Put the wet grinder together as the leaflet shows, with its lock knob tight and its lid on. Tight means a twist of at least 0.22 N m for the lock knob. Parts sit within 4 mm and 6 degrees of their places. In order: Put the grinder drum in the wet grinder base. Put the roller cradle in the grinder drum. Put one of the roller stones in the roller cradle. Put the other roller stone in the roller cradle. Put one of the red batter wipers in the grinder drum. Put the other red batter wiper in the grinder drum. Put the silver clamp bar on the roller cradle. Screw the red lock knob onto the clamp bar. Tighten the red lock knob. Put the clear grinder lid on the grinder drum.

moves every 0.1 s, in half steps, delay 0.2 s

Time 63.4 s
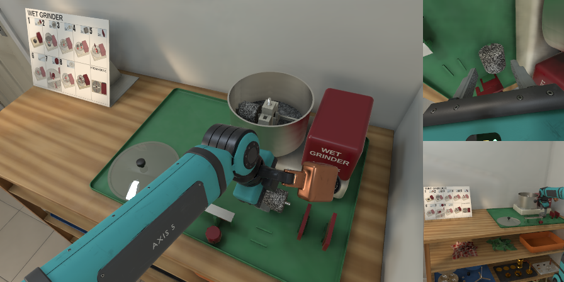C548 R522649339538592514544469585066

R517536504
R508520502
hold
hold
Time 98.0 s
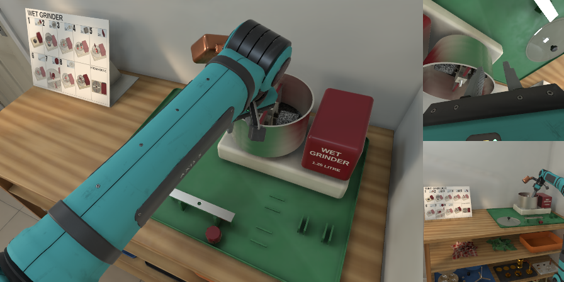C548 R503613361486594531408500460038

R439576413506432510500
R441584419509434511500
R447588425511438510500
R453582435510452508500
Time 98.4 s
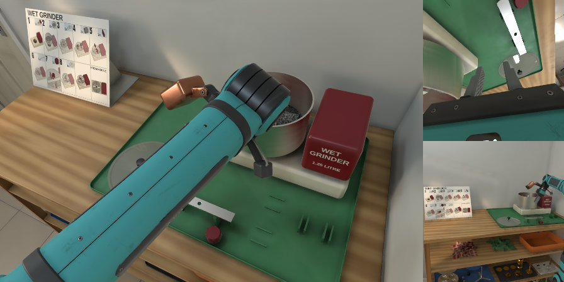C548 R492623346471592526431498428038

R463576446507466507500
R473560462503482505500
R485546476
R492526488
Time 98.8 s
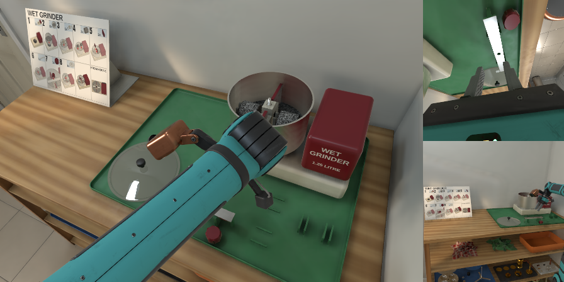C548 R485637336461589522452501412038

hold
hold
hold
hold
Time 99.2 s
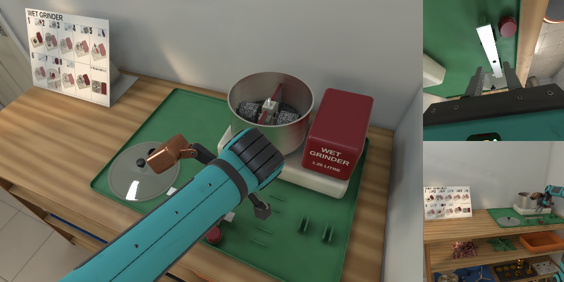C548 R484641334459589521454500411038

hold
hold
R497498499
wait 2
R499520498
R499542498
R499558498
R499558498
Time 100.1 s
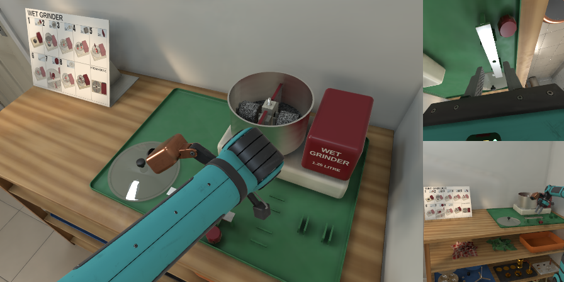C548 R484643334460589521454500411038

R499546498
R499534498
R499520498
hold
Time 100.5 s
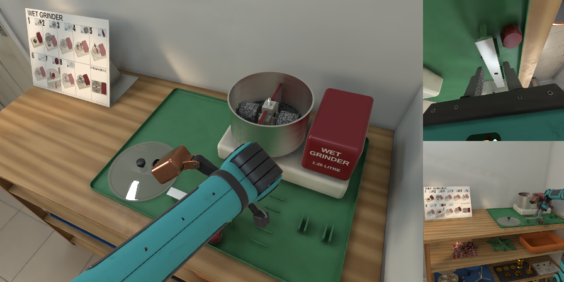C548 R484651334459589521454500411038

hold
hold
R499498498500500500462
hold
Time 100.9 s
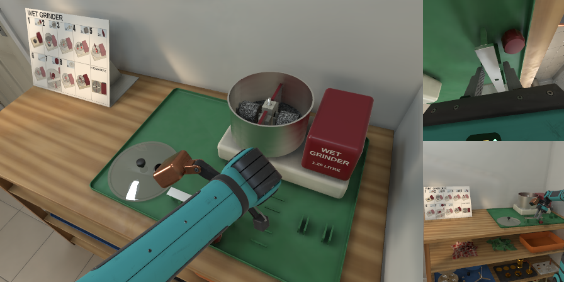C548 R484654334459589521454500411038

hold
hold
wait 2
R501476502
R503454505
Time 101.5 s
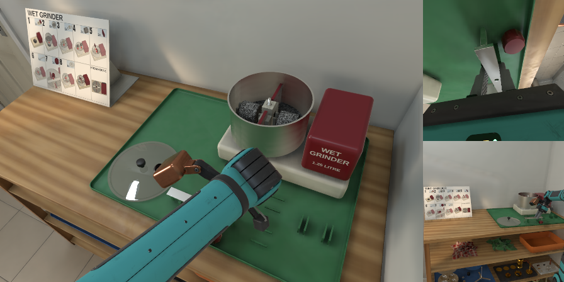C548 R484654334459589521454500411023

R512422516
R525400527
R537388538
R545384547
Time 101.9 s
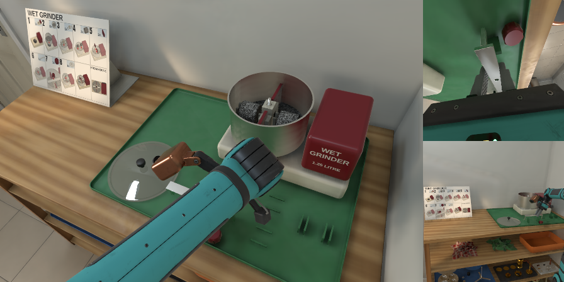C548 R485647335460589521454500411023

R548386552
R551386557
R552388559
R553390561
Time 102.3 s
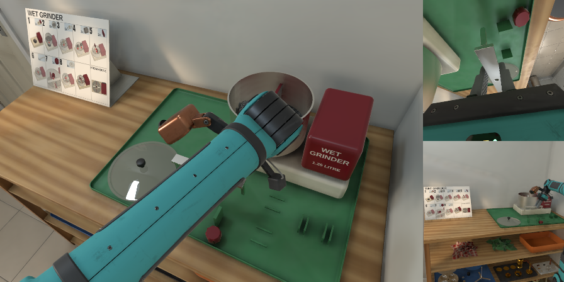C548 R492628343460589521454500411023

R559398566
R565408572
R574426581
R579442590
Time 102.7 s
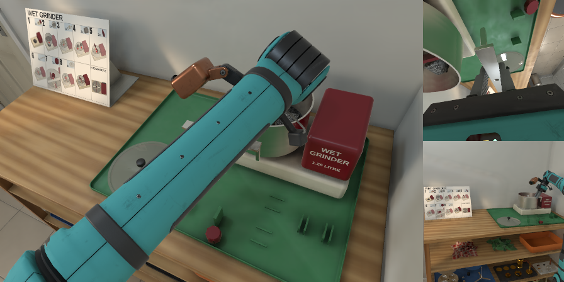C548 R501611353460589521454500411023

R585462595
R587478599
R585490595
R579496590
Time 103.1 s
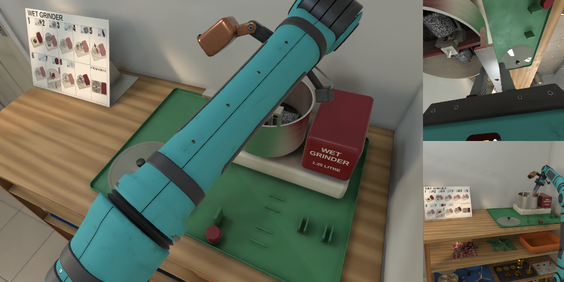C548 R514602368460589521454500411023

R569502577
R555508564
R539514542
R523516525
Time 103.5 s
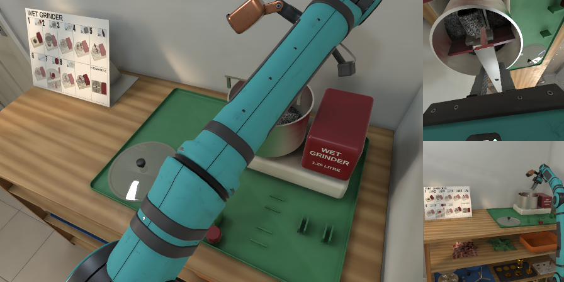C548 R527601383459589521454500411023

R509512511
hold
hold
hold
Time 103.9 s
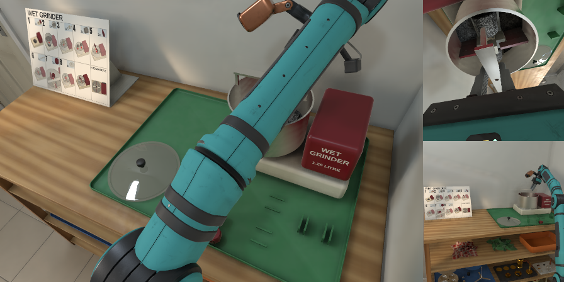C548 R531604387459589521454500411023

R501520497
R501542497502502499500
R501560497
R498560497
R499548498
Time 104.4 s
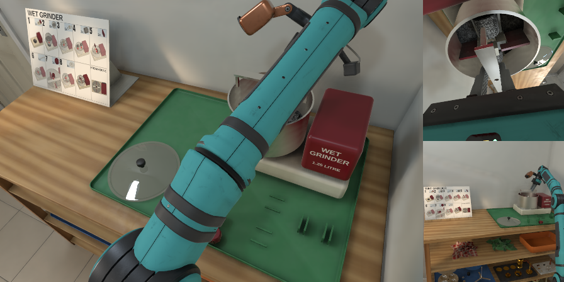C548 R531607387460589521454500411023

R499534498
R499518498
hold
hold
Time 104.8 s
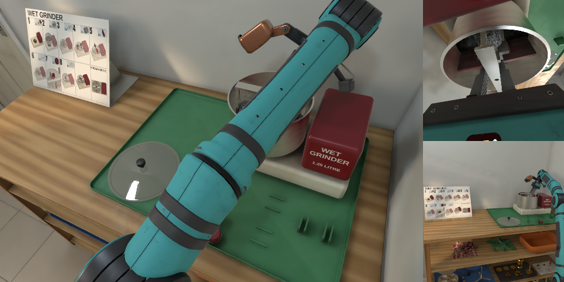C548 R532616387460589522453501412023

hold
R499498498
R499502498
R499506498
R499510498
R498512497
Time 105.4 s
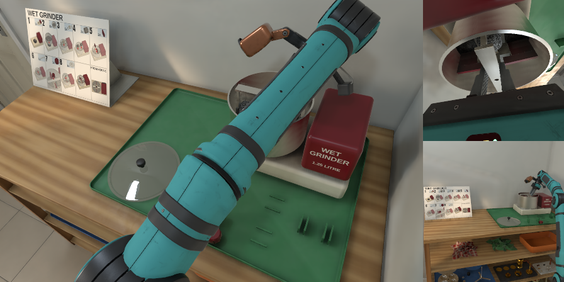C548 R532618387460589522453501412023

R498512497
R498512497
R499510498
R499512498
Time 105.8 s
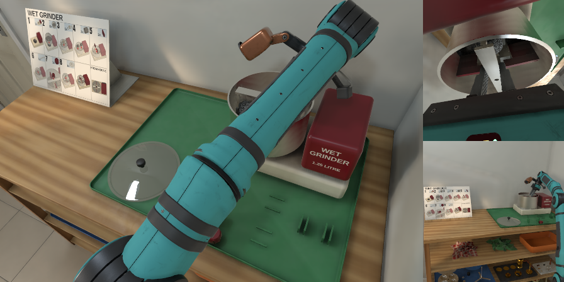C548 R531620387460589522453501412023

R499512498
R499512498
R499512498
R499510498
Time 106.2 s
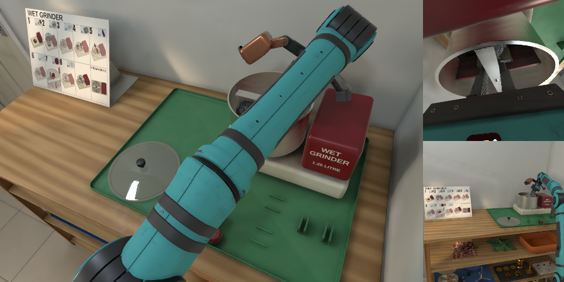C548 R531622387460589522453501412023

hold
hold
R499500498
hold
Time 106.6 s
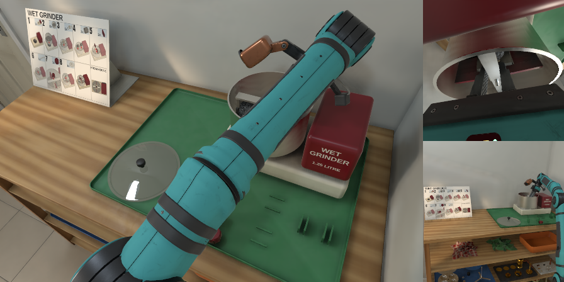C548 R531624387460589522453501412023

hold
R499500498500500500517
hold
hold
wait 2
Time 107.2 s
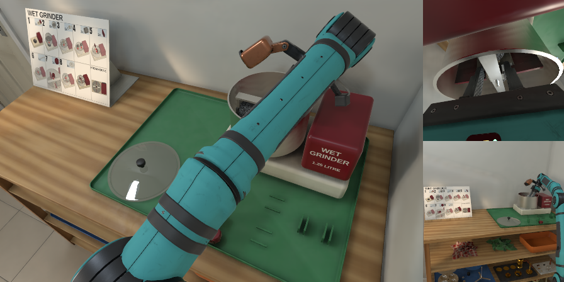C548 R532625387460589522453500412040

hold
R499480498500500500508
R498460497
R494428494
R488410484497502499500
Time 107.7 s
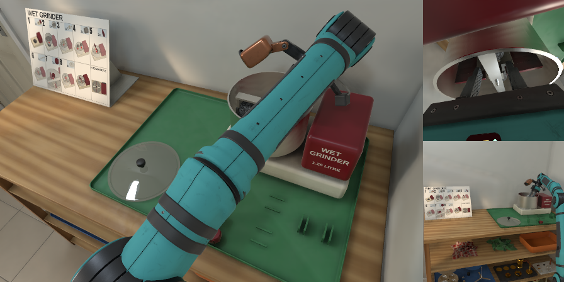C548 R532624387460589522453501412048

R467420457492512498500
R445446426486524497500
R426474400478538495500
R420488387472550494500
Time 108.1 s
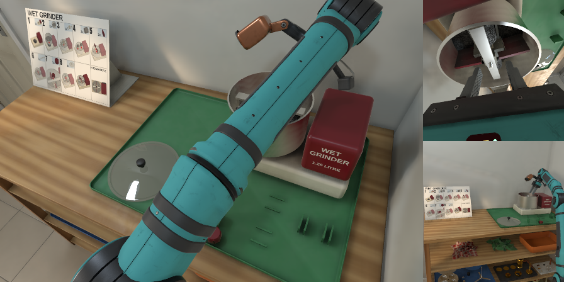C548 R529611384461590521450498413048

R420502387470556493500
R422510386470560491500
R421520389472560490500
R423530390474560488500
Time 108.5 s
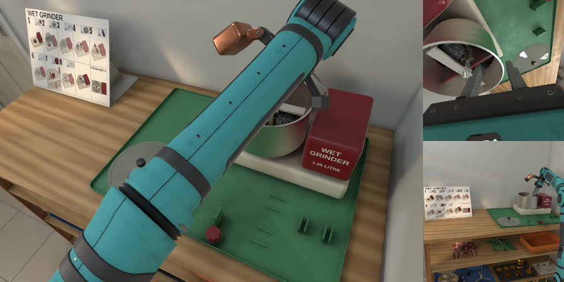C548 R517610366469593517428489431048

R427548397476562489500
R433564403476562489500
R439578409478562488500
R442588414479562485500
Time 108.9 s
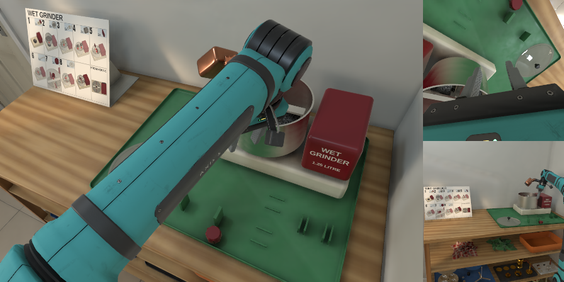C548 R504616349480597512409485462048

R444594417482562483500
R445594419485562484500
R449592424488558484500
R452586429490552485500
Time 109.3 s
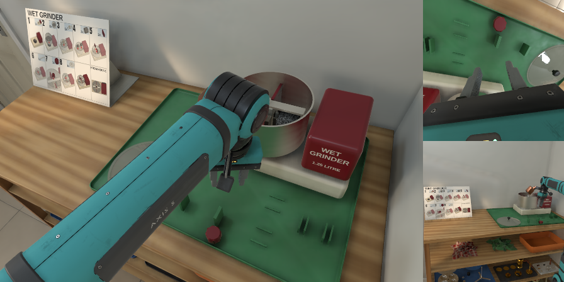C548 R495631335491599505400491498048

R459576440492538488500
R467564452495524492500
R478550469
R486538483
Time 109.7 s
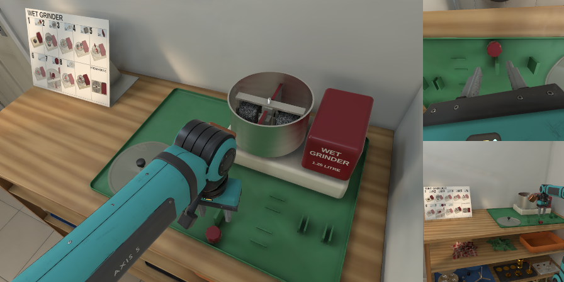C548 R487645324499600501404499527048

hold
hold
R499500498
hold
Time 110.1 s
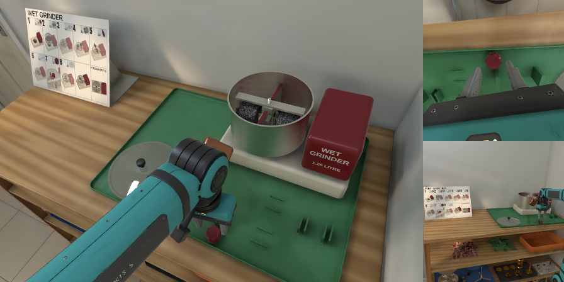C548 R485651321500600500404500529048

hold
R499518498
R499536498
R499552498
R499552498
R499542498
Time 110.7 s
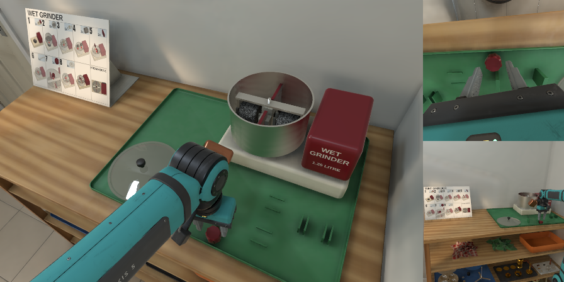C548 R485655321500600500404500529048

R499532498
hold
hold
hold
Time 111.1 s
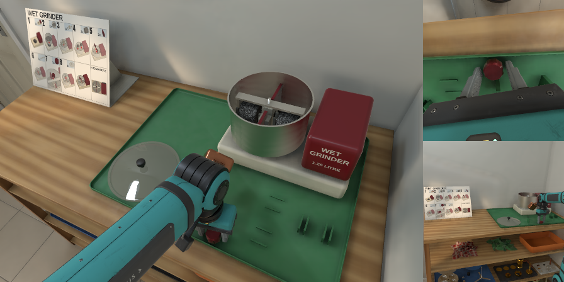C548 R485662321500600500404500529048

hold
R499498498500500500460
R499498498500500500460
R499498498500500500464
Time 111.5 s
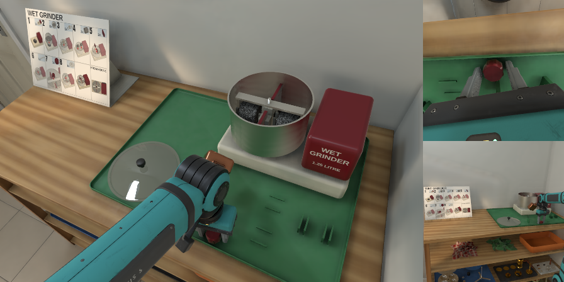C548 R485663321500600500404500529044

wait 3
R500476500
R501452502
R504414507502492499500
R509388513500480500500
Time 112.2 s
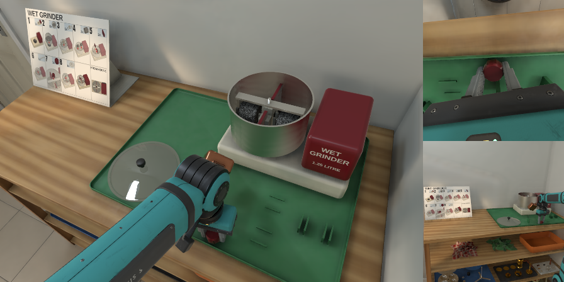C548 R485662321500600500404500529035

R512376519500458500500
R512374523500438500500
R513380525500424500500
R513382525500418500500
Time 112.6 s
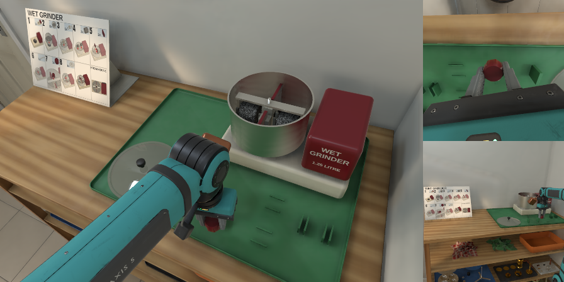C548 R487647323500600500402500520035

R516386528500416500500
R519390533498416501500
R527400547498416501500
R535412558498416501500
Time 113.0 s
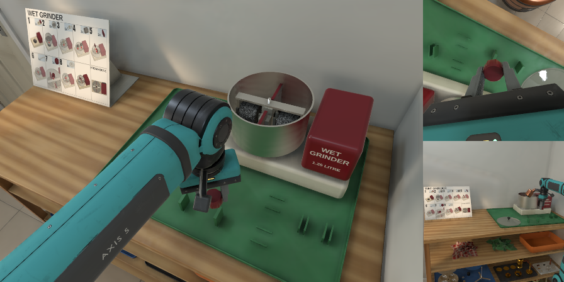C548 R489625328501600501405501470035

R543430575500416500500
R550448585500416500500
R553468594500418500500
R557484599500418500500
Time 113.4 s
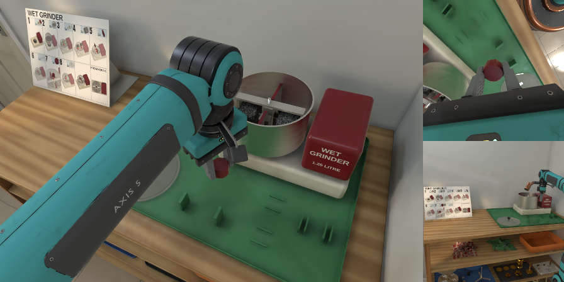C548 R494612336500600500425500434035

R558494601500418500500
R558498601500416500500
R557498599500416500500
R557498599502416499500
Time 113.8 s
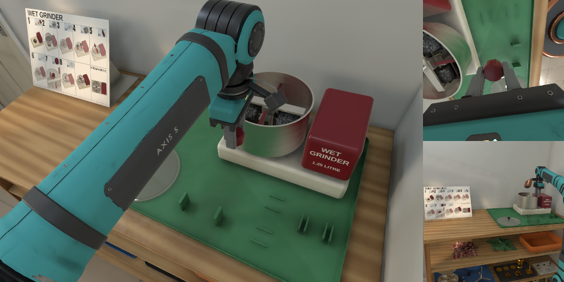C548 R503608352500600500464500407035

R558498598502416499500
R558498598502418499500
R558500598499422498500
R557502596499428498500
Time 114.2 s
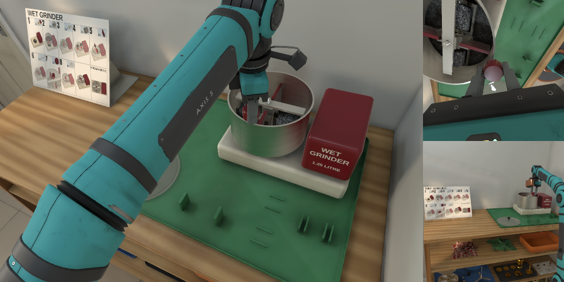C548 R513608369499600501511501401035

R550512585499446498500
R540524567502464499500
R524530541
R512528519
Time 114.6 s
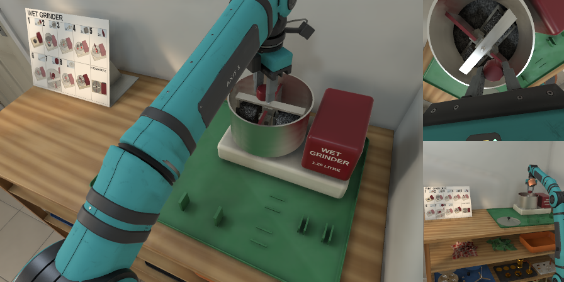C548 R522609385500600500551500414035

R503520505
hold
hold
hold
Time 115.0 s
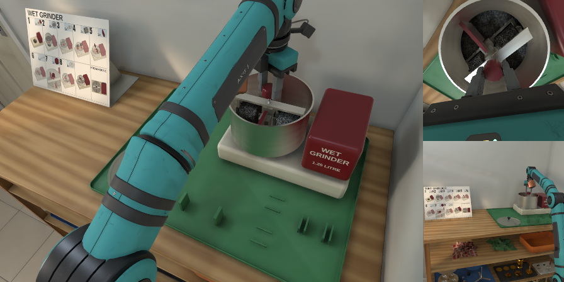C548 R525614390500600500557500418035

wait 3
R501496497
hold
hold
R500496496
hold
hold
R501500497
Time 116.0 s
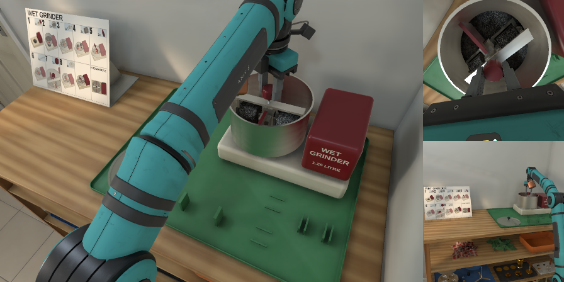C548 R525614390500600500557500418035

R501504497
R501506497
R500508496
R500508496
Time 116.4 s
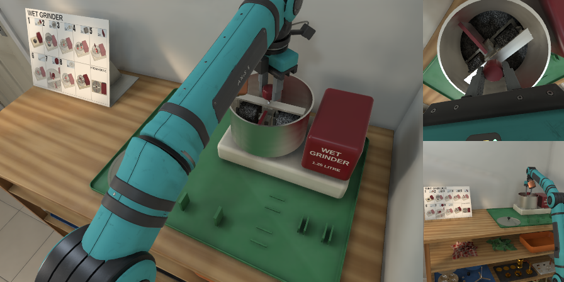C548 R525615390500600501557500418035

R501510497
R499510498
R499510498
R499512498
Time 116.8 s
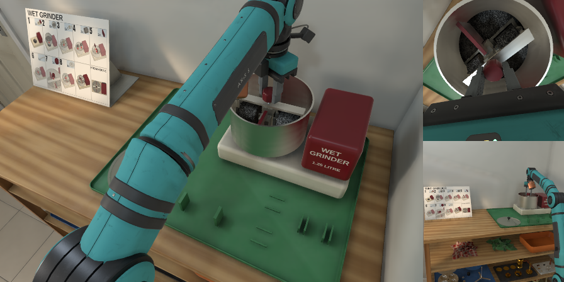C548 R525616390500600500557500418035

R501510497
R501506497
hold
R500496496
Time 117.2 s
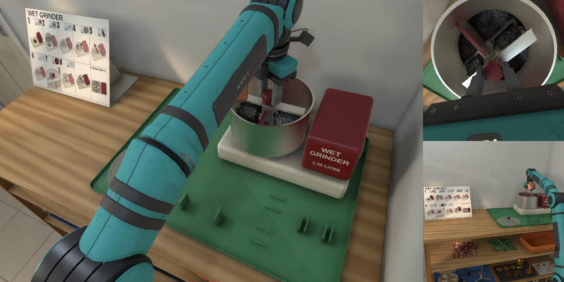C548 R525619390500600501557500418035

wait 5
R500496496500528500500
R500496496500560500500
R500496496500598500500
R500496496500622500500
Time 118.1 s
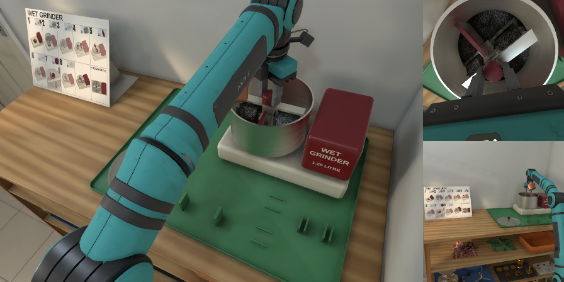C548 R525619390500600500555500417035

R500496496500638500500
R500496496500644500500
R500496496500646500500
R500496496500646500500
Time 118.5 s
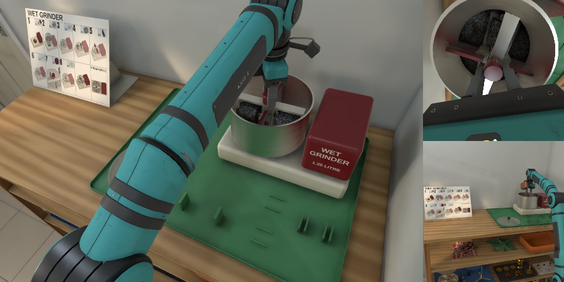C548 R525619390500600500497500400035

R500496496500646500500
R500496496500646500500
R500496496501646502500
R500496496501648502500
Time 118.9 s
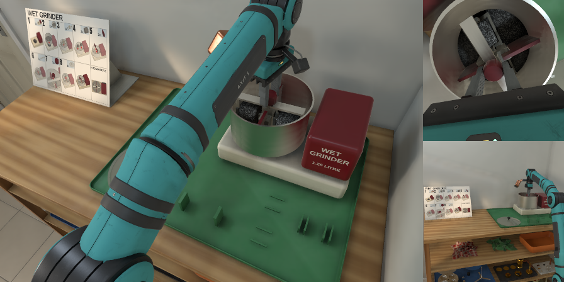C548 R525619390500600500424500435035

R500496496500648500500
R500496496500646500500
R500496496500646500500
R498496494502646499500
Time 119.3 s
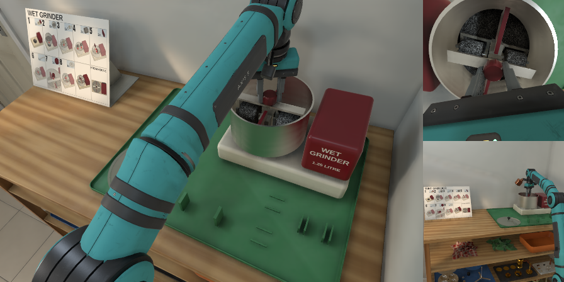C548 R525619391500600500401500512035

R498496494502646499500
R500496496502646499500
R500496496501646502500
R498496497501646502500
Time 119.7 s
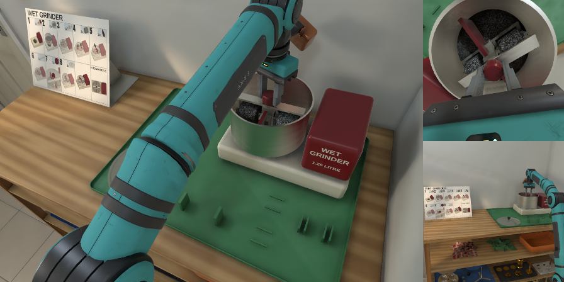C548 R526619390500600500442500581035

R498496497502646499500
R498496497502646499500
R498496497502646499500
R498496497502646499500
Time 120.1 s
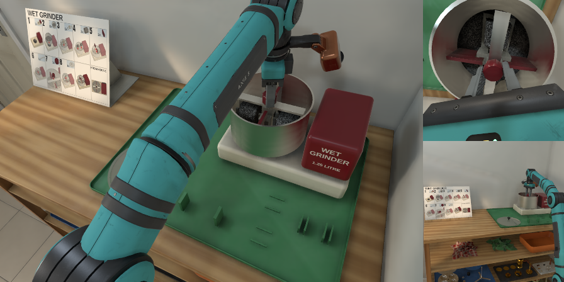C548 R526619390500600500520500598035

R498496497502646499500
R500496496502646499500
R500496496502646499500
R500496496500638500500
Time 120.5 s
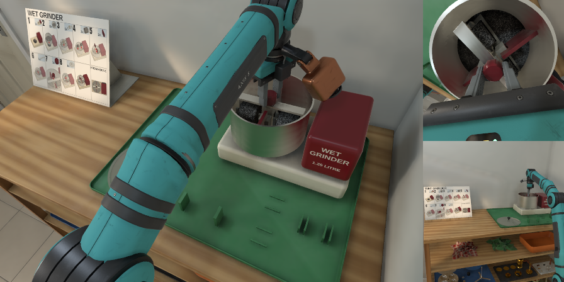C548 R525619390500600500591500542035

R500496496500600500500
hold
hold
hold
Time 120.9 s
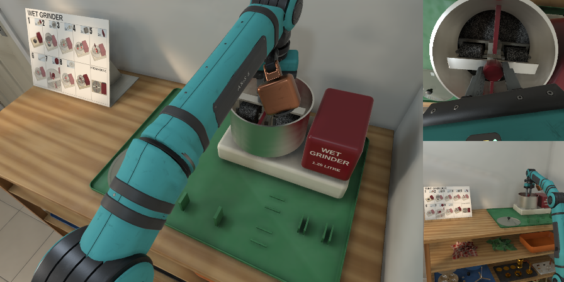C548 R525619390500600500597500476035

hold
R498496497500472500510
R498496497500442500509
R499498498500404500500
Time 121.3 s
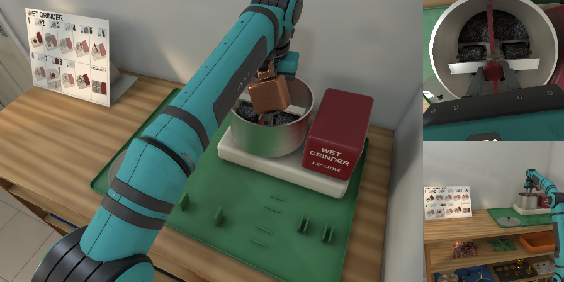C548 R525619390500600500595500468035

R502498499500382500500
R502498499502368499500
R501498497502364499500
R498498497502362499500
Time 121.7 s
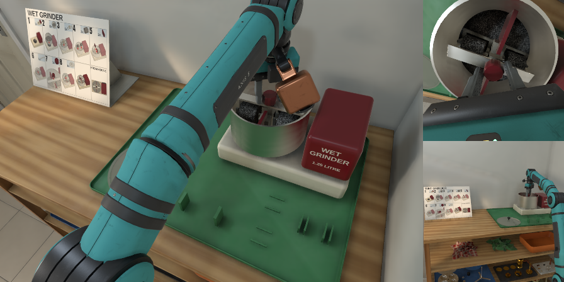C548 R525619390499600500596500529044

R498498497501360497500
R499498498501360497500
R501496497501362497500
R501496497500362500500
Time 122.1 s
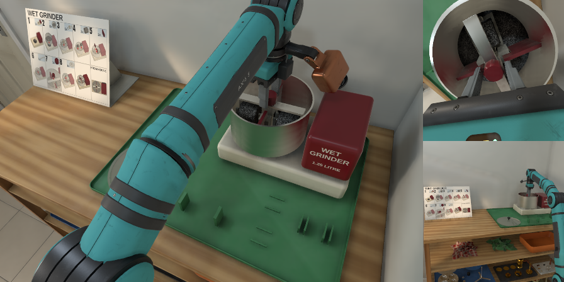C548 R525619390500600500555500584044

R501496497500362500500
R498498497500362500500
R498498497502362499500
R498498497502362499500
